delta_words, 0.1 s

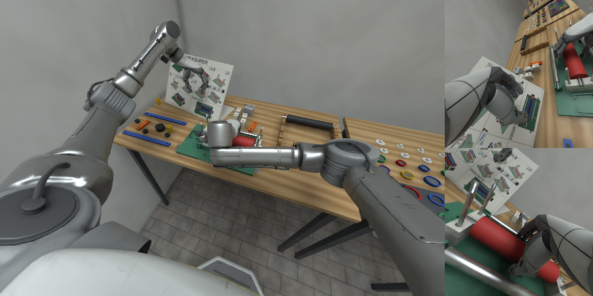R 35 484 509, 10 96 26, 34 -28 90, 66, tips 12 10 134, 25 92 136, 7 92 135, -11 93 131. L -126 357 719, 0 100 0, -99 0 -16, 40, tips 14 -23 134, 25 -79 135, 6 -79 135, -12 -79 131. Base. Camera 540, 0 73 68, 100 0 0

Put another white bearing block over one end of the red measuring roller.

R right 1 up 25 tipaway 0 close 2t500501500i500499500m500499500r500498500 L right 21 down 6 near 5 cw 2 close 1t500500500i500500500m500500500r500500500 B500500500
